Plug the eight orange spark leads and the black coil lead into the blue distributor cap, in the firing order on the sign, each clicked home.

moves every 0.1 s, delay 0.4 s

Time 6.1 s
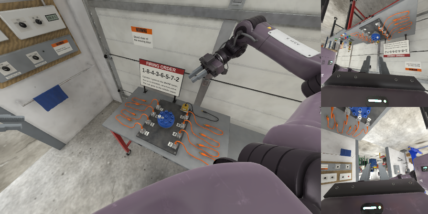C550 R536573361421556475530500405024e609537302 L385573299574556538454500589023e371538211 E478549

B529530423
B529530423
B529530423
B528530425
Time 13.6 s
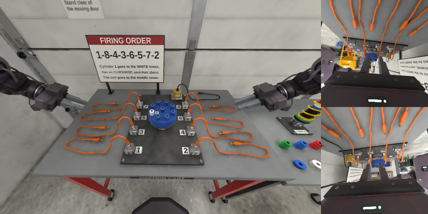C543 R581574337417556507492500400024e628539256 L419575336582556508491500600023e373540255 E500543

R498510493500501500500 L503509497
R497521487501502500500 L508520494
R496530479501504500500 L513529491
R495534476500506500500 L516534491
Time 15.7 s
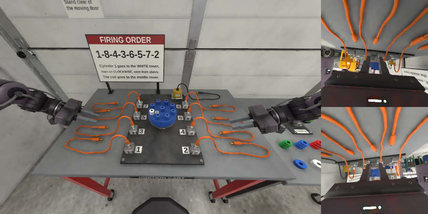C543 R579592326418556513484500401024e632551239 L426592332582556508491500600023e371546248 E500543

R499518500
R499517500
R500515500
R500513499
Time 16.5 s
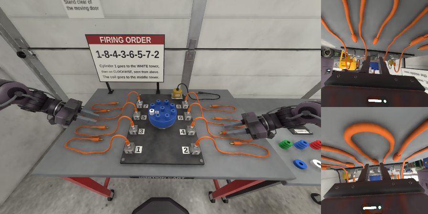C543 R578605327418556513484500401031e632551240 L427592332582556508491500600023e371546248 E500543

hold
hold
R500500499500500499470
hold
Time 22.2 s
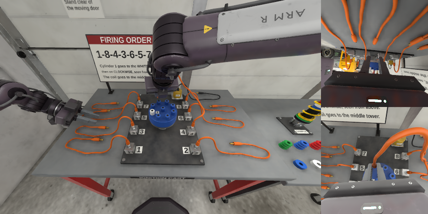C543 R498569349490583555598500517013e573495284 L427593332583556508491500600023e371546248 E500543

R501501499 L502505499
R501504499 L503512499500500500500
R502506499 L503516498500499500500
R501506499 L503517498
R501505499 L503517499
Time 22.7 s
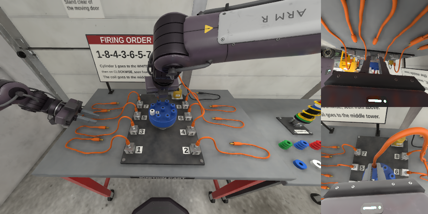C543 R498569349490583555598500517013e573495284 L427593332583556507492500600023e371546248 E500543

R501506499500500499500 L503516499
R501508499499500499500 L502515499
R502510499 L501514499
R502511499 L501509500
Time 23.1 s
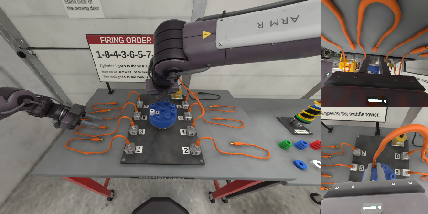C543 R498571349490583555598500517013e573496285 L428601332583556508491500600027e371548248 E500543

hold
R502511499497500499500
hold
hold
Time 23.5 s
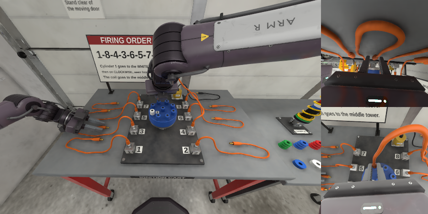C543 R498571350490582557599500517013e573496286 L428607332583556508491500600027e371549250 E500543

hold
R502512499497500501500 L501500500500500500472
R502513499
R502513499497500498500
R502512499497500496500
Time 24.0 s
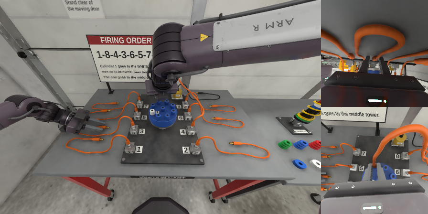C543 R498571350490582556599500517013e572496286 L428607332583556508491500600028e371549250 E500543

R502510499497500498500
R502512499496500500500
R502515499
R502517499
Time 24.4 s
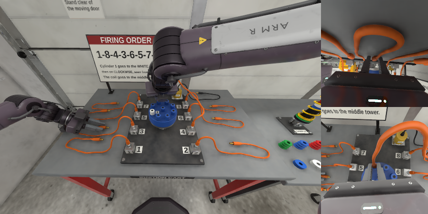C543 R498574350491583555599500517013e572497287 L428607332583556508491500600015e371549250 E500543

R502513499
hold
R502508499498499499500
R502504499500499500500e499499498
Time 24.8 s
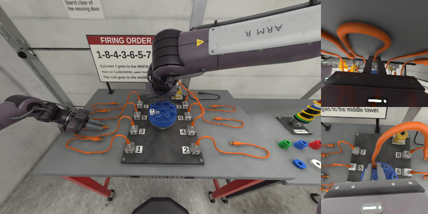C543 R498575350491583555599500517013e572498288 L428607332583556508491500600013e371549250 E500543

R502503499500500500500
R502502499
hold
hold
R501499499500500500500
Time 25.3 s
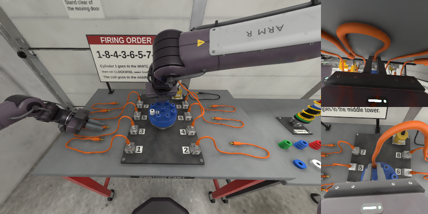C543 R498575350490583555598500517013e572497287 L428607332583555507491500600013e371549250 E500543

hold
hold
hold
R501499499500500500511
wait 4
R501500499
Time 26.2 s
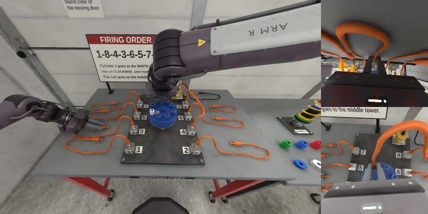C543 R498575349490583555598500517013e572497286 L428607332583556507491500600013e371549249 E500543

R502498496 L501495499
R504492488 L501485499
R506484477 L503470498501500500500
R508478462 L507454496502501500500
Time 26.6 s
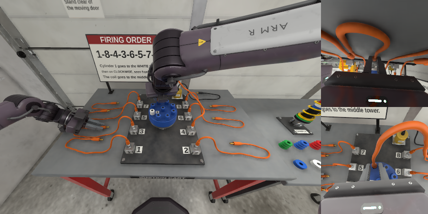C543 R498574349490583555598500517024e572496286 L428607332583556508491500600013e371549249 E500543

R511474451 L510445494506505501500
R514475447e517487473 L515444492516511502500
R517475450e520489471 L519448491524516503500
R523470457e525495470 L521455490528518505500
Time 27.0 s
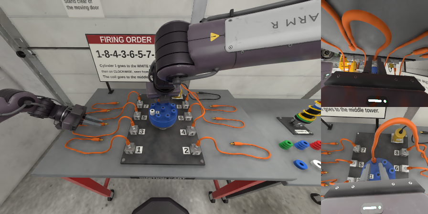C543 R500570342490583555599500517024e575495283 L429598331583556508491499600013e371548247 E500543

R532468470498501501500e533502471 L524461490530517508500
R543471490497502503500 L526466489531515513500
R550477507496505508500 L528469488530513516500
R552487517493512517500 L530473488529513518500
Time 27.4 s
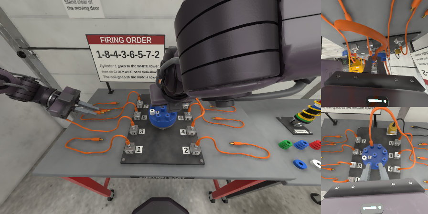C543 R506558321490583556598500517024e584489271 L435575329582557509509472596013e371546246 E500543

R549496520489516523500 L532476488527514520500
R544502522486518525500 L534479487526514521500
R541506524484519526500e528538492 L535481486525515522500e510470519
R538508525482519526500 L535484486523516524500e515462523
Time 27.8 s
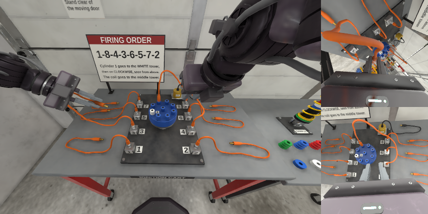C543 R528546320483584551599515507024e608500260 L448559323569569522543436564013e371542246 E500543

R536510526481519524500 L537487486521517525500e522454525
R535512528479519523500 L539492487519517526500e530446521
R533514529478518522500 L540496488517517527500e540438515
R532516529476518520500 L542499488516516528500e553436515
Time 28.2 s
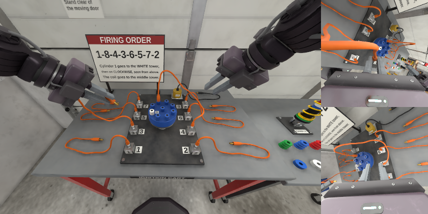C543 R546548331462584537582550472024e622518256 L463550318549579537576441525013e375530254 E500543

R530517529474517518500 L545506489513513526500e565442518
R528519529473516517500e484491529 L548517491508508520500e572450512
R526522530472515517500e475487536 L544526502505503513500e569464510
R524524530470514515500e464485546 L530532520503501506500e550487520
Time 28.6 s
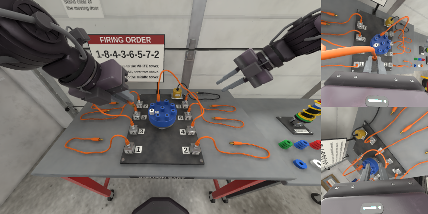C543 R561555344442579522550555434024e623524260 L481548313525583549597477490013e392503262 E500543

R522526529472512513500e456492552 L518531534e530504527
R517526527479508509500e462509547 L509522540e518509525
R515527522484505507500e479525534 L506513540
R514532517489502506500e490536525 L508509541
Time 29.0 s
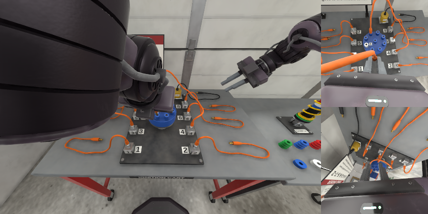C543 R571564356428569506523532408024e616521271 L498557314510583555598500482013e415488266 E500543

R513540515494501504500e493544523 L510508546
R508540513498500502500e494541517 L508506545
R503531508e497530509 L503504533
R500517503 L500501518
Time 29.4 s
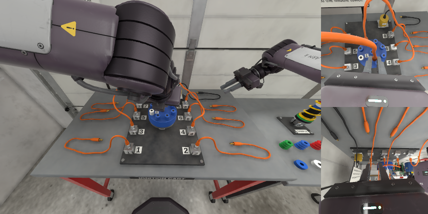C543 R581578368419558492511502401024e600527292 L504566333510583555598500482013e427491277 E500543

L499499505
L499499499500500500500
hold
hold
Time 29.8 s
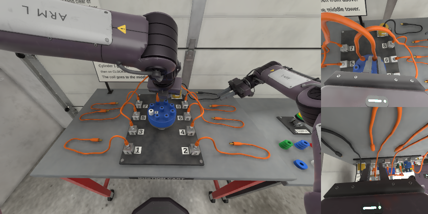C543 R582592372418556490512499401024e598538295 L506569348510583555598500482013e431494282 E500543

hold
L499499499
hold
hold
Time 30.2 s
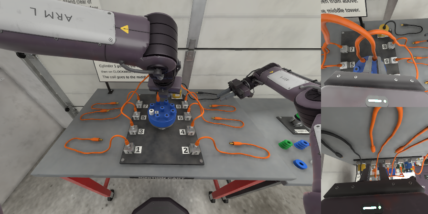C543 R583593373418556491511500401024e598539296 L507569349510583555598500482013e432494283 E500543

R499499498
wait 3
R497498497 L498499498
R496498497
hold
L499499499
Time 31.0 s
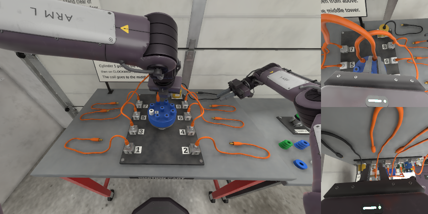C543 R583593373418556491511500401024e598539296 L507569349510583555598500482013e432494283 E500543

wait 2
R498503498 L499501499
R496510498 L499503499
R496515499 L499505499
R496516498 L499505499
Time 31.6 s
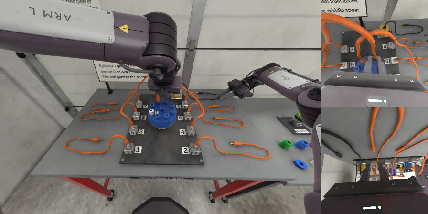C543 R582593372418556491511500401024e599539296 L506568349510583555598500482013e432494283 E500543

R496516498 L499505499
R497516498 L499506498
R497516498 L499506498
R498514498 L499506499499500500500
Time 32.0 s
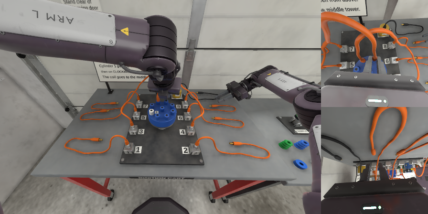C543 R581598373418556491511500401024e599542297 L506570349510583555598500482013e432495284 E500543

R498509498 L499507499
R499504499
R499500500500500500500
hold
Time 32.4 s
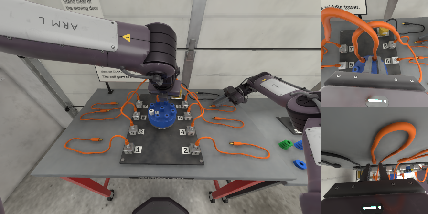C543 R580605373418556491511500401024e598545297 L506572349510582556598500482013e432495284 E500543

R499500499500500500476
L499505499498500501500
L499510499
L499515499497500501500
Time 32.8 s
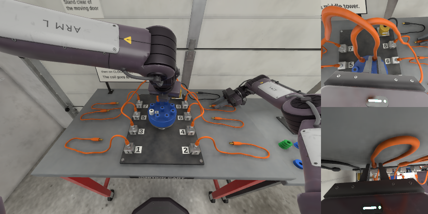C543 R580607373417556491511500401024e598547298 L507573349510583555598500482013e432496285 E500543

L499518499
L499519499496500501500
hold
L499510499497501500500
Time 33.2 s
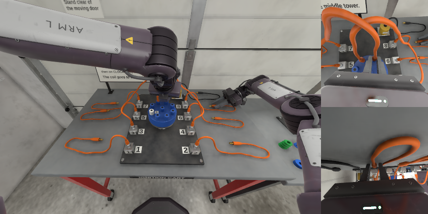C543 R580607373417555491511500401019e597548299 L507574349510583555598500482013e433496286 E500543

L499505499498501500500
L499503499499500500500
hold
hold
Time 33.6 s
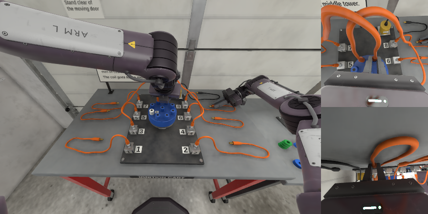C543 R580607373417555491511500401013e597548299 L507575350509583555599500483013e433497287 E500543

L499499499500500500500
hold
hold
hold
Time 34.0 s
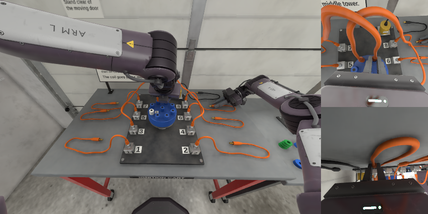C543 R580607373417555490512500401013e597548299 L507575349510583555598500483013e433497286 E500543

L499499499500500500511
hold
hold
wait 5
R499499498 L499499498
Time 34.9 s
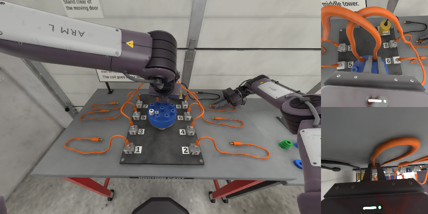C543 R580607373417555490511500401013e597547298 L506575349510583555598500482013e433497286 E500543

R498489496 L498494491
R497476494 L495488482499500500500
R495459489502501498500 L492480467
R491447483504501497500 L489475454
